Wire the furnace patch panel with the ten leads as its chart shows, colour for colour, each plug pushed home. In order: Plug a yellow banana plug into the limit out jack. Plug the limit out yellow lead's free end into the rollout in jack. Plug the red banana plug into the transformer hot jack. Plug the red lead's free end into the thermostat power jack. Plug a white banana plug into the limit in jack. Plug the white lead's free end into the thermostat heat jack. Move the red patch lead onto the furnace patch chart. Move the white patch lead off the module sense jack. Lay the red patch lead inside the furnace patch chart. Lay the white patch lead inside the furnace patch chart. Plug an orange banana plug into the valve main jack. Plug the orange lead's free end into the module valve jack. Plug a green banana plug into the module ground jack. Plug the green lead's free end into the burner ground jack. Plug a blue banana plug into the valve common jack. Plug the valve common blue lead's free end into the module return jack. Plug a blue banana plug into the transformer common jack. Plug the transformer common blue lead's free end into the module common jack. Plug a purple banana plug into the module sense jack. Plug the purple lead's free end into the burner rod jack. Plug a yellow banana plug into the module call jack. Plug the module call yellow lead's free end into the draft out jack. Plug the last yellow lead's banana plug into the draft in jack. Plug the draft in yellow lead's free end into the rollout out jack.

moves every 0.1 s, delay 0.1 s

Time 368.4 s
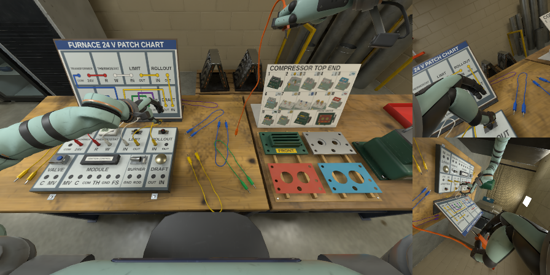C553 R542521344485552584402500482003t515527590i515548591m505537553e621534275 L458589342536592518504517402037t513485604i520436605m505436605e377561277 E500549

R473461502504487501500
R468463504502484500500
R465466505501483500500
R468470505501485501500
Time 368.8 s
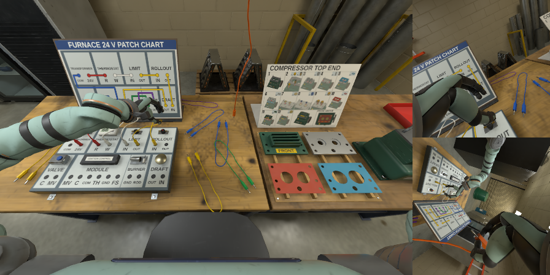C554 R529504346466548581408500461003t515527590i515548591m505537553e610529287 L458589342536592517504517402037t513485604i520436605m505436605e377561277 E500549

R473473504501487501500
R481480501501491500500
R489488500501495500500
R496494499
